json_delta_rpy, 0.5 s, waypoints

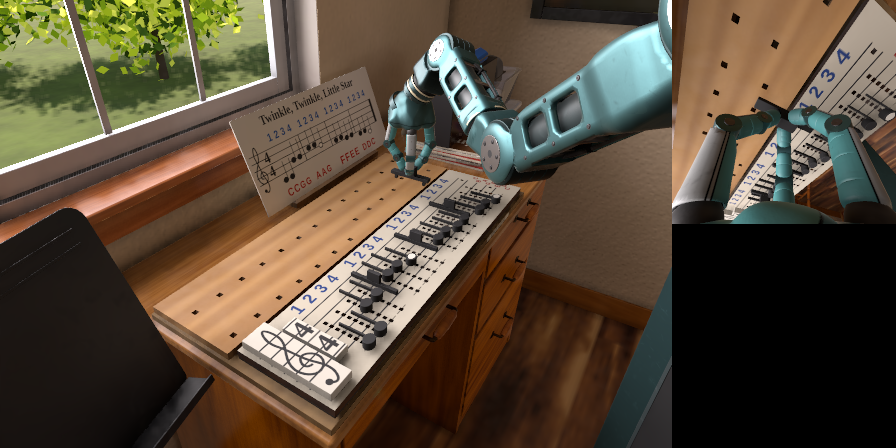R 159 -561 95, 0 0 -100, -71 71 0, 12, tips 0 -14 150, 13 7 150, -12 7 150. Base. Camera 432 315 528, -11 -84 -53, -99 15 -3

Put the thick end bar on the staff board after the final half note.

{"arm": {"position": {"x": -129.4, "y": -15.8, "z": -2.4}, "rotation": {"roll": 0.5, "pitch": 0.3, "yaw": 0.0}, "grip": 0.00, "thumb": {"thumb_x": 0.0, "thumb_y": 9.9, "thumb_z": -4.9}, "index": {"index_x": -15.4, "index_y": -8.9, "index_z": -9.4}, "middle": {"middle_x": 16.0, "middle_y": -9.0, "middle_z": -9.9}}, "base": {"forward": 0.1, "left": 0.0, "turn_left": 0.0}}
